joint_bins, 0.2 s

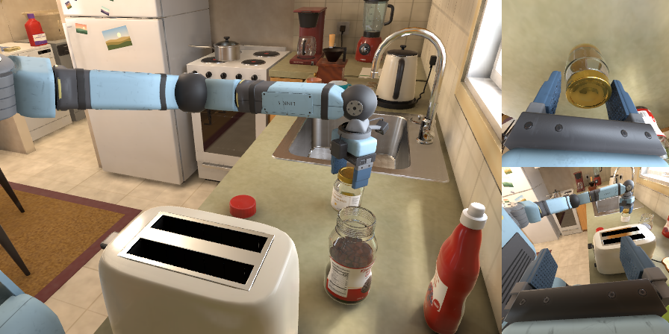R joints 43 36 -22 129 -73 56 -19, 433 -114 370, 0 100 -7, 100 0 -3, 94. L joints 72 50 -65 58 -106 92 -131, 724 580 93, 1 0 -100, 70 -71 1, 66. Torso joints 327. Camera 759 -168 508, -31 82 -48, 94 34 -2

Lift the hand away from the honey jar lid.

127 128 129 128 128 128 127 255 128 128 128 128 128 128 129 243 128
